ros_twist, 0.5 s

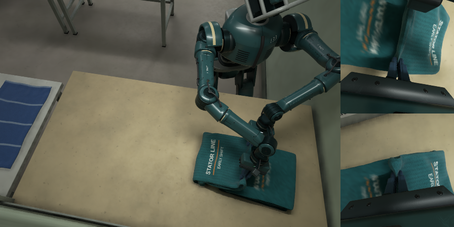R 651 -163 919, 33 -30 -90, -43 -89 14, 7. L 504 -85 919, 28 -27 -92, -43 -89 13, 6. Base. Camera 830 -522 1934, -47 8 -88, 15 99 1

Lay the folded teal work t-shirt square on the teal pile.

right_twist: {linear: {x: 0.016, y: 0.036, z: -0.003}, angular: {x: 0.02, y: -0.03, z: 0.00}}
right_gripper: {position: 0.000}
left_twist: {linear: {x: 0.017, y: 0.035, z: -0.002}, angular: {x: 0.08, y: -0.03, z: 0.00}}
left_gripper: {position: 0.000}
cmd_vel: {linear: {x: 0.000, y: 0.000}, angular: {z: 0.000}}
